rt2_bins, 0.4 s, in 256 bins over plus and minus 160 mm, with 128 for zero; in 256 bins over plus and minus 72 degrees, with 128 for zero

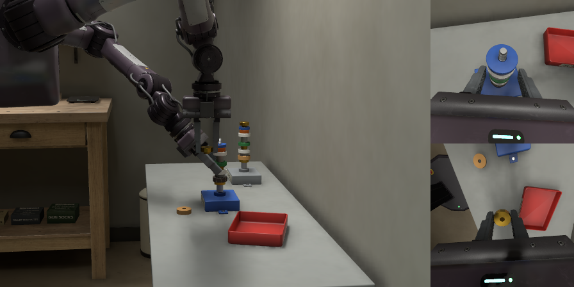R 461 -135 189, 0 0 -100, 92 -38 0, 29. L 550 -1 107, 59 -38 -71, -54 -84 0, 56. Base. Camera -101 -1484 467, 39 90 -18, 92 -40 0

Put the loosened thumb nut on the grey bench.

0 123 121 67 128 128 85 255 128 128 127 128 128 128 125 128 128 128
